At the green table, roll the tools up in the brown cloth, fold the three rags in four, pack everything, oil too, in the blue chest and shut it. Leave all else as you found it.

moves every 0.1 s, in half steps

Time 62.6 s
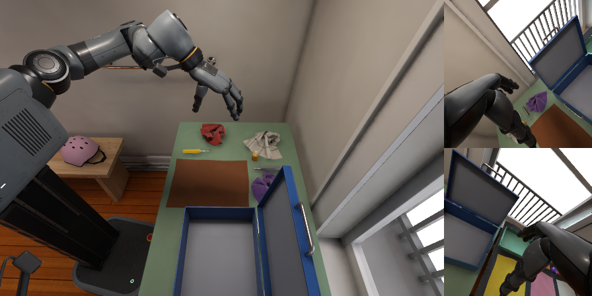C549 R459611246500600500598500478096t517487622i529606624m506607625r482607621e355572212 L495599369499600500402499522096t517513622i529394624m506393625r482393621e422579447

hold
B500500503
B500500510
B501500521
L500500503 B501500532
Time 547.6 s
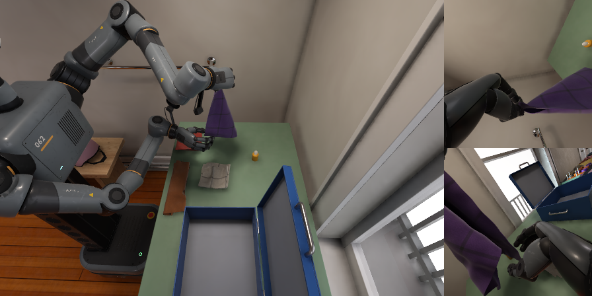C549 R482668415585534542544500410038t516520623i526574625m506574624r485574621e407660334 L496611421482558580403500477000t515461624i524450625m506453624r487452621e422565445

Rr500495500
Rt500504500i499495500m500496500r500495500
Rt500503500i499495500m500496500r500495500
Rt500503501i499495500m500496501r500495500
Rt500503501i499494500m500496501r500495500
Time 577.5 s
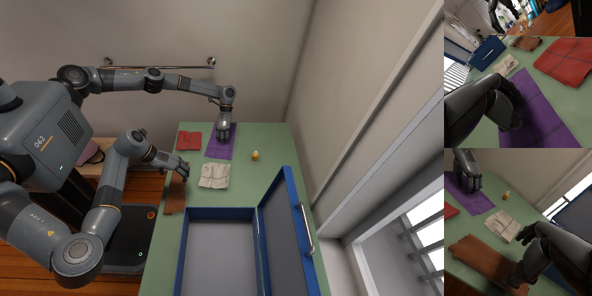C549 R449677372499600500600501496077t516500623i528593625m506593625r483593621e421627282 L495703444500600497517503598027t516479624i525434624m506437625r486440621e422631463

Lt501493500i500504500m500505500r501506500
Lt500493500i500504501m500505500
Lt500493499i500504500m500505500r500505500
Lt500492500i500505500m500505500r501506500
Lt501493500i499506500m500505500r500506500
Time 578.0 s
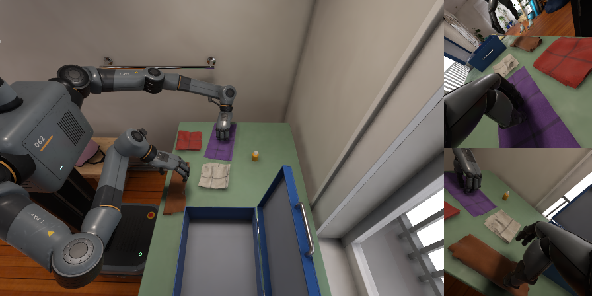C549 R449677372499600500600501496077t516500623i528593625m506593625r483593621e421627282 L495703444500600497517503598012t516471624i525441625m506445625r487448621e422631463

Lt501493500m500505500r500505500
Lt501492500i499506500m500506500
Lt500492500i499507500m500506500
Lt500492499i499507499
Li500503499m500502499r500501500
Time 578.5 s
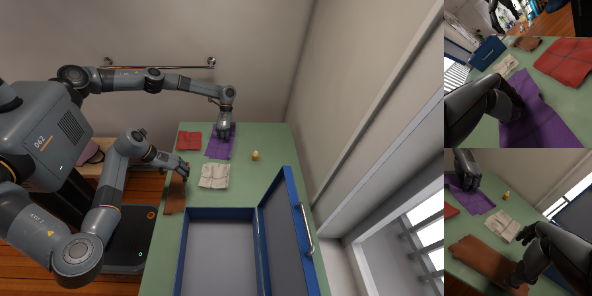C549 R449677372499600500600501496077t516500623i528593625m506593625r483593621e421627282 L495703444500600497517503598000t516465625i524449625m506451625r487452621e422631463

Lt502487496i499506498m500504498
Lt502481494i499509497m500506497
Lt503478492i499512496m500507497
L497508500
hold
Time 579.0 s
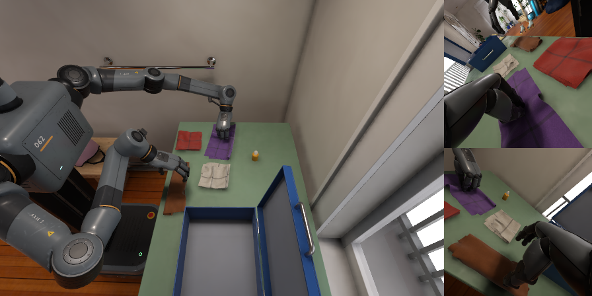C549 R449677372499600500600501496077t516500623i528593625m506593625r483593621e421627282 L495703444500600496517504598000t516463624i524451625m506451625r487453621e422631463

hold
L500508500501500502500
hold
hold
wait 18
L500500500
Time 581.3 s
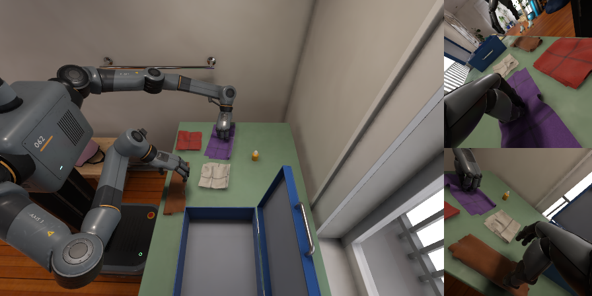C549 R449677372499600500600501496077t516500623i528593625m506593625r483593621e421627282 L495703443499600497517503598000t516462624i524450625m506451625r487453621e422631463

L498498501
L498490501
L500480503
L500474503502498499500
L500476500
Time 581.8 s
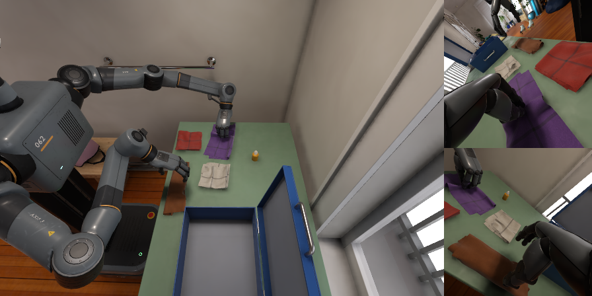C549 R449677372499600500600501496077t516500623i528593625m506593625r483593621e421627282 L495699444500600498517502599000t516462624i524450625m506451626r487453621e421629465

L501478502
L501476502
L500476503500498500500
L498478501
L500482500
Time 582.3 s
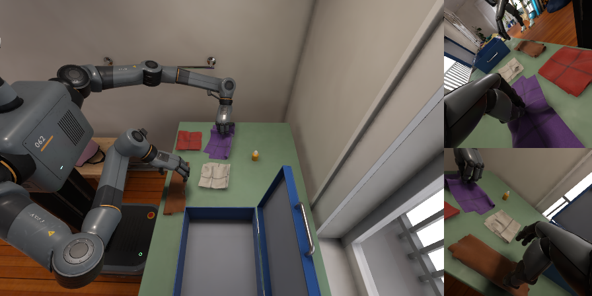C549 R449677372499600500600501496077t516500623i528593625m506593625r483593621e421627282 L495693444500600498516502599000t516462624i524450625m506451626r487453621e420625468

L500488500
L500494500
hold
hold
hold
L502502496501500502500
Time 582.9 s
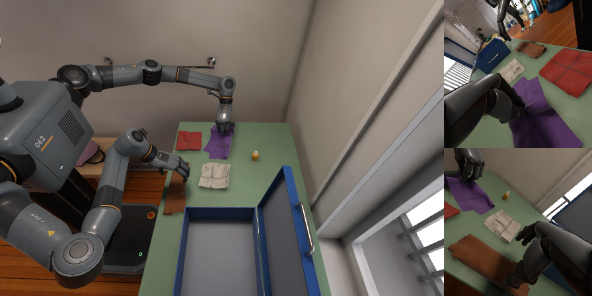C549 R449677372499600500600501496077t516500623i528593625m506593625r483593621e421627282 L495692444500600498516502599000t516462624i524450625m506451626r487453621e420625469

L502504490
L504506486
L504510483502500499500
L506512482
L504514483503500500500
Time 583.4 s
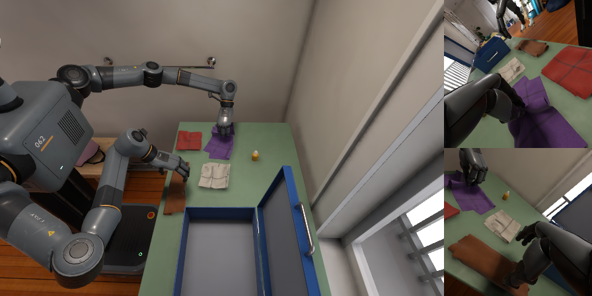C549 R449677372499600500600501496077t516500623i528593625m506593625r483593621e421627282 L496694440499600499516501599000t516462624i524450625m506451626r487453621e421626467

L507514489
L506514495502498499500
L505516496502500499500
L504518499
L504520499503500500500
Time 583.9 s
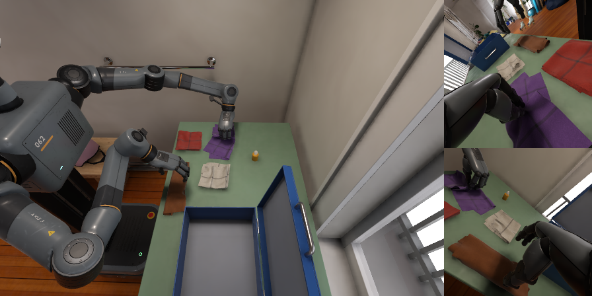C549 R449677372499600500600501496077t516500623i528593625m506593625r483593621e421627282 L498698439500600501516499599000t516462624i524450625m506451626r487453621e423628463

L504520499
L504514502502500499500
L501510502502500499500
hold
hold
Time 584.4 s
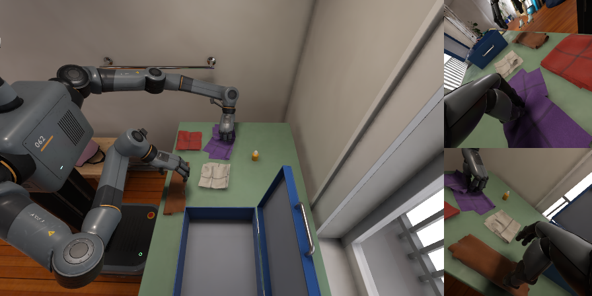C549 R449677372499600500600501496077t516500623i528593625m506593625r483593621e421627282 L498701439500600502516498599000t516462624i524450625m506451626r487453621e424629460

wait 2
L500502500
L500504500
L500506500
L500506500
hold
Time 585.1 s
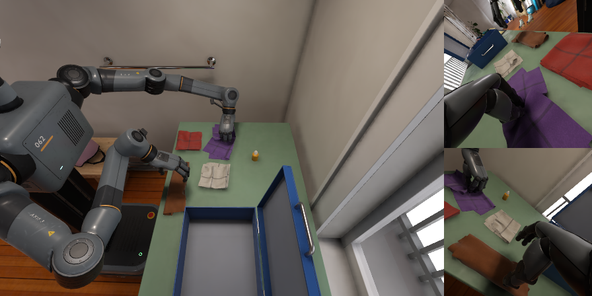C549 R449677372499600500600501496077t516500623i528593625m506593625r483593621e421627282 L499702439500600502516498599000t516462624i524450625m506451626r487453621e424630460

L500504500
L500504500
L500504500
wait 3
Lt503481493i499509496m500506496r500499500
Lt502493497i500497500m500495499r499490501
Lt501515500i502478502m500478501r498473502
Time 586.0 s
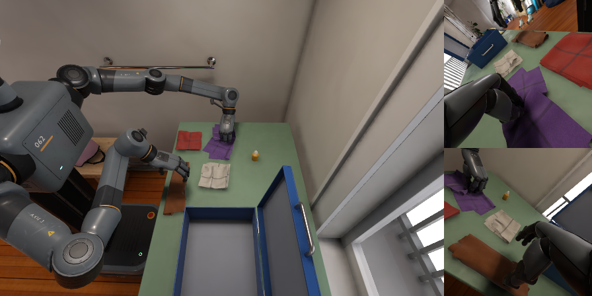C549 R449677372499600500600501496077t516500623i528593625m506593625r483593621e421627282 L499703440500600502516498599000t516461624i524449625m506449625r487450621e424630459

Lt501529500i503469500m500470500r497465501
Lt500531500r498476499
Lt500518499i503474497m500479498r499489498
Li502482497m500484498r500495498
Li501487497m500487498
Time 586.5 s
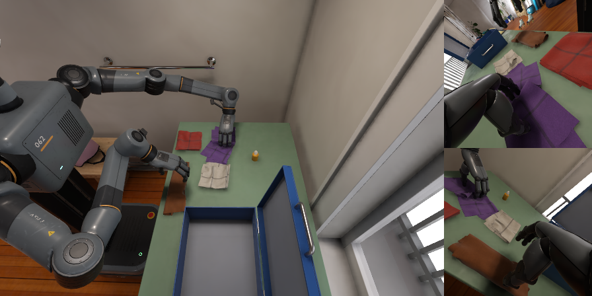C549 R449677372499600500600501496077t516500623i528593625m506593625r483593621e421627282 L498703440500600502516498599062t517491623i527411623m506414624r484417621e424630459

Li500499500
Li499507502
Lm500500501
L500502500i499506502m500502501
L500504500i500505501m500506502
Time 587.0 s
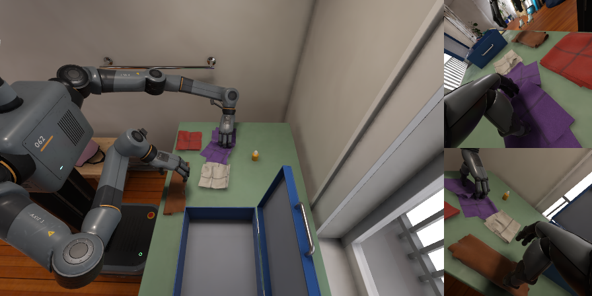C549 R449677372499600500600501496077t516500623i528593625m506593625r483593621e421627282 L498703439500600502516498599065t517492623i527412624m506408623r484415621e424630459

Lm500507501
Li500504500
Lm500504500
L500506503i500503500m500503500
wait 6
Li500501500
hold
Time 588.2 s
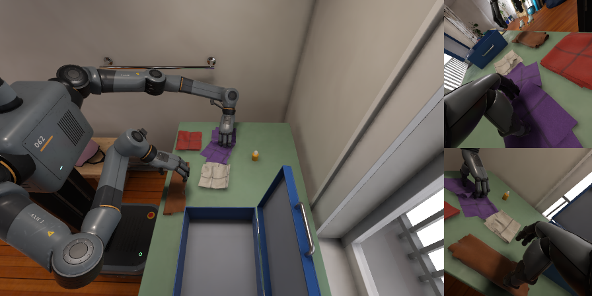C549 R449677372499600500600501496077t516500623i528593625m506593625r483593621e421627282 L498703439500600501516499599060t517492623i527416625m506415624r484415621e424630459

L500504503
Lm500500501
hold
L500506503
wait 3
L500504503
Li500500499
Li500499500
Li500499500m500500499
hold
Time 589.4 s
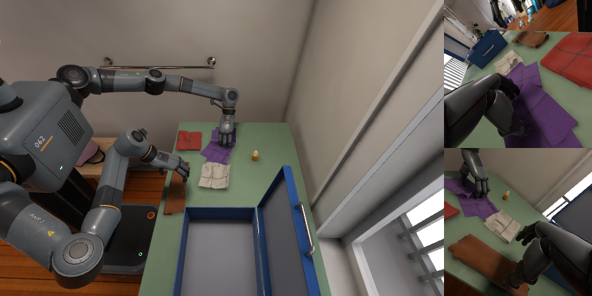C549 R449677372499600500600501496077t516500623i528593625m506593625r483593621e421627282 L498703439500600502516498599060t517492623i527415625m506415624r484415621e424630459

hold
hold
L500506500
L500506500500500500500m500500501
L500506503498500501500
L500508503497500500500
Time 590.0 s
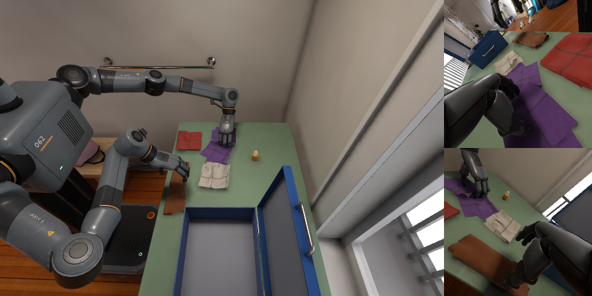C549 R449677372499600500600501496077t516500623i528593625m506593625r483593621e421627282 L498703439500600500515500599060t517492623i527415624m506415624r484415621e424631458

L501508502497500500500
hold
L500508500500500500500
hold
Lt500499501i500499501
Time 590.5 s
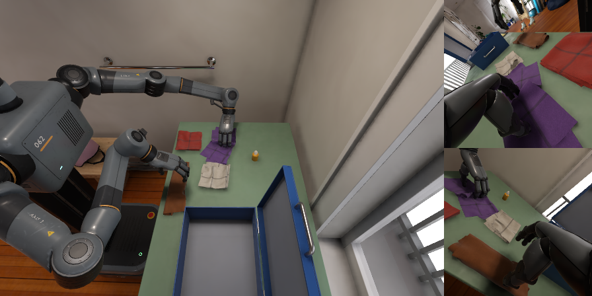C549 R449677372499600500600501496077t516500623i528593625m506593625r483593621e421627282 L498703439500600498515502599060t517492623i527415625m506415625r484415621e424631458

L501508502501500502500
hold
L500510500
Li500498500r500502500
Lt500495500i500500499m500502500r500505500
Lt500490499i500503499m500503499
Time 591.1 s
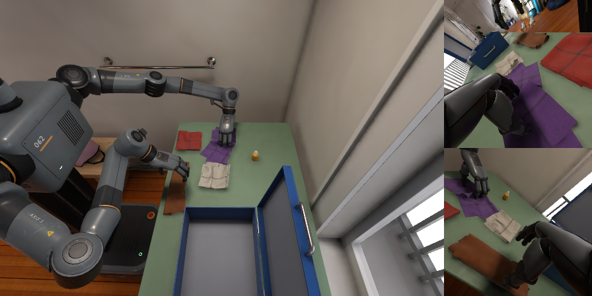C549 R449677372499600500600501496077t516500623i528593625m506593625r483593621e421627282 L499703439500600499515501599060t517491624i527415625m506415625r484417621e425631457

Lt501487499i500505499m500504499
Lt501490499m500504500r500503500
Li500504500m500504500r500504500
Lt500497500m500504500r500505500
Lt500499500r500504500
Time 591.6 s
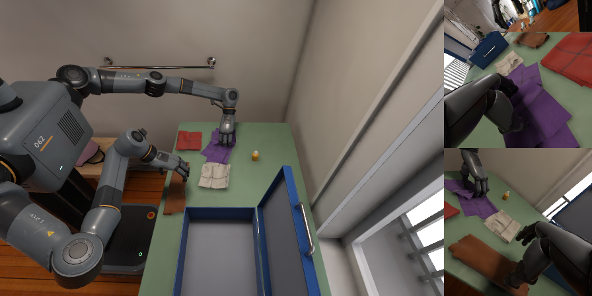C549 R449677372499600500600501496077t516500623i528593625m506593625r483593621e421627282 L499703439500600499515501599046t517482623i527420624m506420624r485423621e425631457

Lr500503500
Lm500502500r500503500
Lt500500501m500501501r500501500
L499508506t500508502i501494502m500493502r499492502
L499508508t500522501i502484502m500480502r498480502
L499510508t500529498i502476499m500474500r497470500
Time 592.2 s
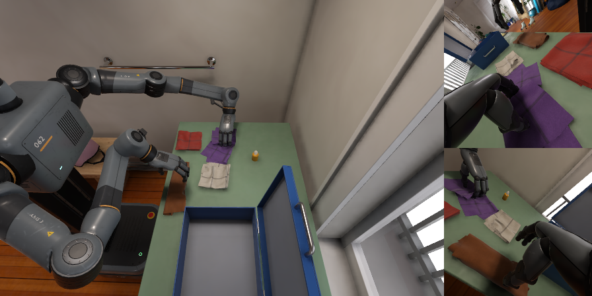C549 R449677372499600500600501496077t516500623i528593625m506593625r483593621e421627282 L499703440500600499515501599059t517490625i527413626m506415626r484417623e425631457

L499512508t500525496m500475498
L499510508t501518495i501486495m500479497r499487498
L499508506t501512496i500495498m500485497
L499506506i500499499m500490498
L499504506m500495500
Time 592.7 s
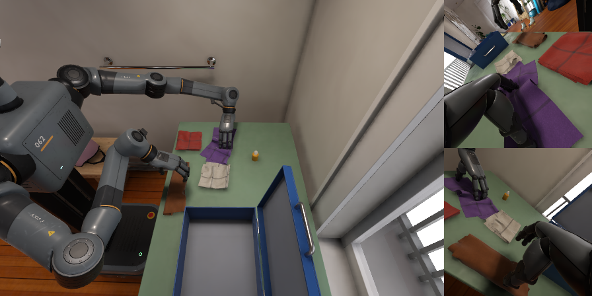C549 R449677372499600500600501496077t516500623i528593625m506593625r483593621e421627282 L499704442499600498515502599096t517519619i529394624m506387623r482393621e425632456

L501504507t500499500m500499501
L502504509t500496501m500504501
L502506509t500495502m500507501
L501508507t499495502i500498499m500507501
L499508508t499495502m500507501
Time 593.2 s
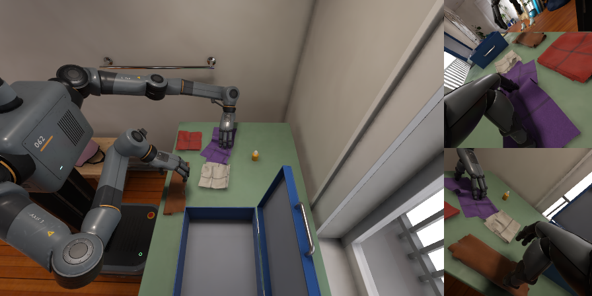C549 R449677372499600500600501496077t516500623i528593625m506593625r483593621e421627282 L499704443499600498515502599096t517516621i529396624m506389623r482393621e426633453

L500508510t499495502i500497499m500506502
L502510512m500506502
L500510510t500496501
L499510508i500499500m500506501
L499510508m500506501
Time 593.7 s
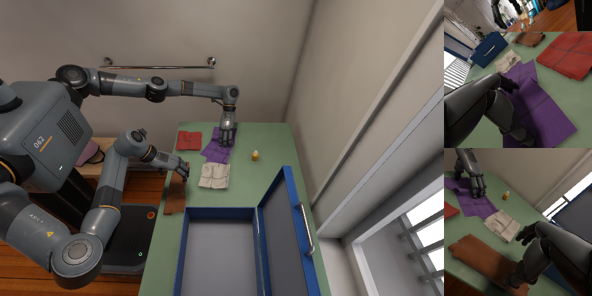C549 R449677372499600500600501496077t516500623i528593625m506593625r483593621e421627282 L499703445500600498515502599096t517511622i529393623m506391624r482393621e428633450

L498510507i500501500m500506501
Lm500506501
hold
hold
Le496514495
L498510504500500500500e503512482
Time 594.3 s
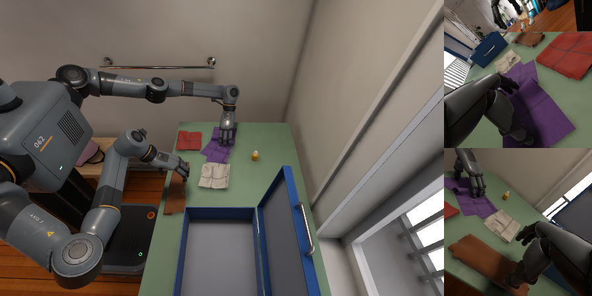C549 R449677372499600500600501496077t516500623i528593625m506593625r483593621e421627282 L499703446500600498515502599096t517510622i529394623m506393624r482393621e428634449

Lt501500500
hold
R501502502 Lt501500499m500503501
hold
Lm500502501
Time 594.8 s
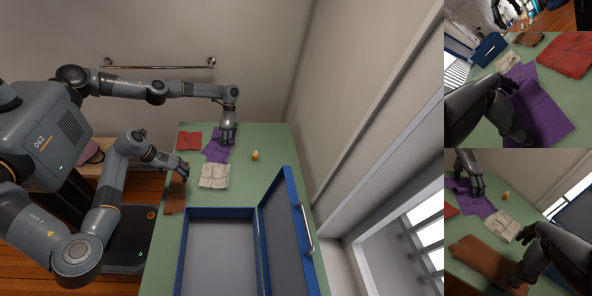C549 R449677372499600500600501496077t516500623i528593625m506593625r483593621e421627282 L499703446500600498516502599096t517510622i529394623m506394624r482393621e428634447

Lt502499500
Lt502498501
Lm500502502
hold
L498510501
Lm500501500
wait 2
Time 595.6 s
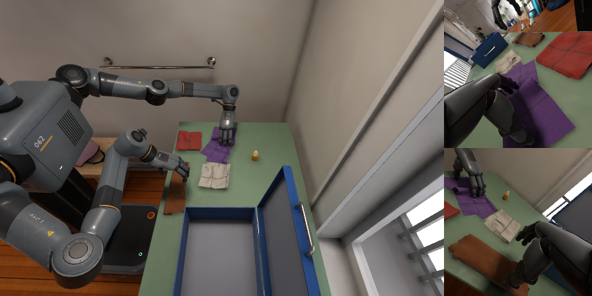C549 R449677372499600500600501496077t516500623i528593625m506593625r483593621e421627282 L499703446500600497515503599096t518510622i529394623m506394625r482393621e428635447

hold
hold
Lm500501500
hold
hold
Lm500500501
hold
hold
Lt500499500
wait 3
Lm500500499
hold
hold
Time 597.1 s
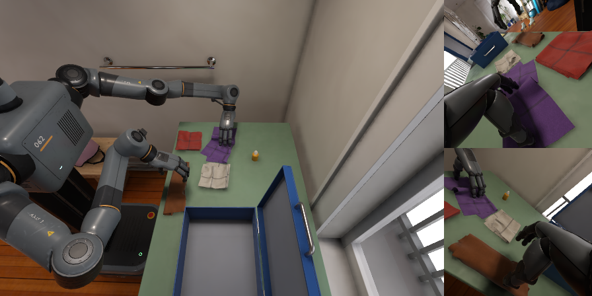C549 R449677372499600500600501496077t516500623i528593625m506593625r483593621e421627282 L499704446500600498515502599096t517509622i529394623m506393624r482393621e428635447

hold
Lm500500501
hold
hold
hold
hold
hold
hold
Lm500501501
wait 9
Lt501499500
hold
hold
Lt501498501
hold
Le496502514
hold
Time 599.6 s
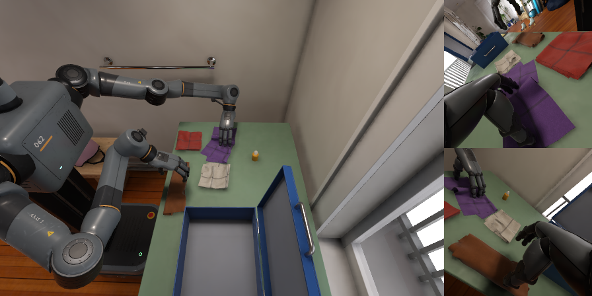C549 R449677372499600500600501496077t516500623i528593625m506593625r483593621e421627282 L499703446500600498516502599096t518509622i529394623m506393625r482393621e428634448

Lt500499500m500500501
hold
Lm500500501
Lm500500499e496500511
hold
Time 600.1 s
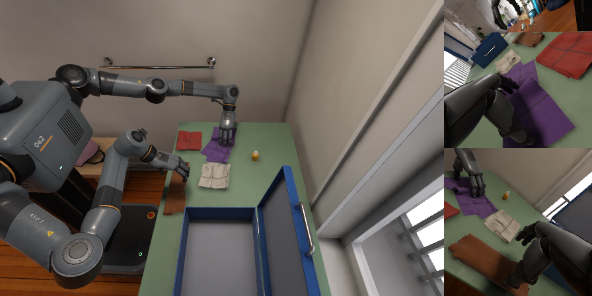C549 R449677372499600500600501496077t516500623i528593625m506593625r483593621e421627282 L499703446500600497515502599096t517509622i529394623m506393624r482393621e427634449

L497510500 B501500500
L497510500
Lm500500501
hold
Lt500499500m500501501
hold
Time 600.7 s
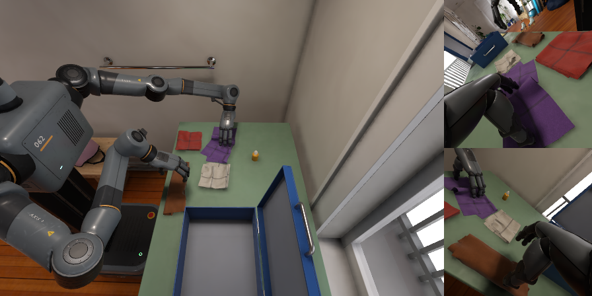C549 R449677372499600500600501496077t516500623i528593625m506593625r483593621e421627282 L499703446500600498515502599096t518509622i529394623m506392624r482393621e427633451

Lt500499501
Lt500498501
hold
Lt500499500m500501501
hold
Lm500502501
L501502502500500500500
hold
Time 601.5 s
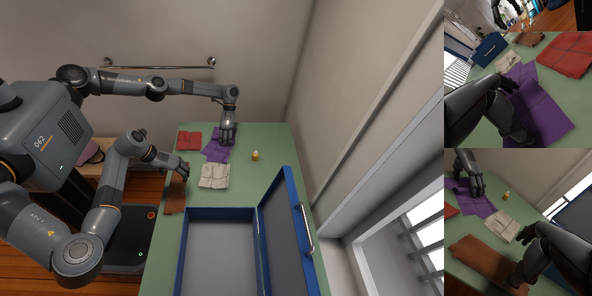C549 R449677372499600500600501496077t516500623i528593625m506593625r483593621e421627282 L499703446500600498515502599096t518509622i529394623m506393625r482393621e427633452

Lt499499500
hold
Lm500501500
hold
hold
Lm500501500
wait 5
Lt500499501
Lt500499500
hold
hold
Lt500499501
hold
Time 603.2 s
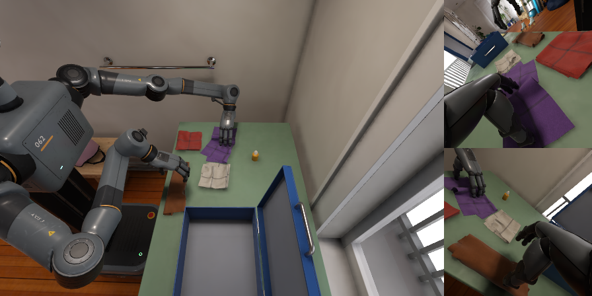C549 R450677372499600500600501496077t516500623i528593625m506593625r483593621e421627282 L500703446500600498515502599096t517508622i529394623m506393625r482393621e427633452

hold
Lt500500499
Lt500500499m500500499
hold
hold
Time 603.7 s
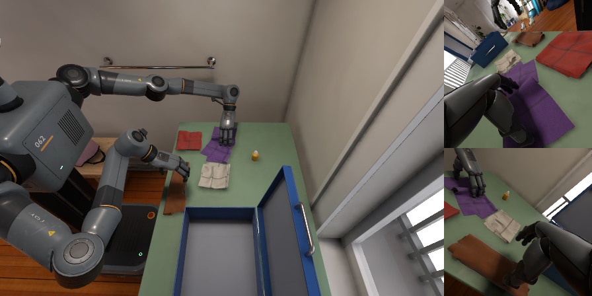C549 R450677372499600500600501496077t516500623i528593625m506593625r483593621e421627282 L500703446500600498515502599096t517509622i529394623m506393624r482393621e427633452

hold
hold
Lm500500501
hold
hold
Lt501500500
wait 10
L499502498499500498500
L499502498496500495500
L498500501494500492500t500499500
